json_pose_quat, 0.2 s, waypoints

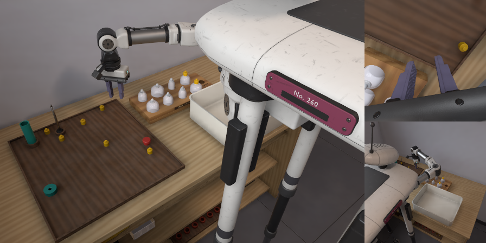R 730 161 867, -1 0 -100, 75 66 -1, 31. Base. Camera -169 538 1528, 60 -47 -64, -61 -79 1
{"arm": {"position": [0.730, 0.161, 0.867], "rotation": [0.003, -0.413, -0.911, 0.003], "gripper": 0.031}, "base": [0.000, 0.000, 0.000]}

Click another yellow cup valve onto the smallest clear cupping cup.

{"arm": {"position": [0.743, 0.213, 0.858], "rotation": [-0.002, -0.462, -0.887, 0.000]}}
